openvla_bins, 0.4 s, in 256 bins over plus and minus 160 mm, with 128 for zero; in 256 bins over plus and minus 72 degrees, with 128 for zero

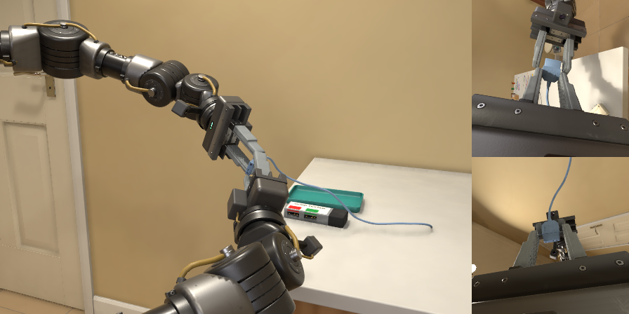R 31 23 738, -3 -57 82, -29 79 53, 40. L 29 4 766, 49 59 -64, -31 80 51, 27. Camera 377, 1 -96 -27

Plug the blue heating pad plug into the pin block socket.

129 137 117 125 126 130 166 130 127 132 128 128 128 0
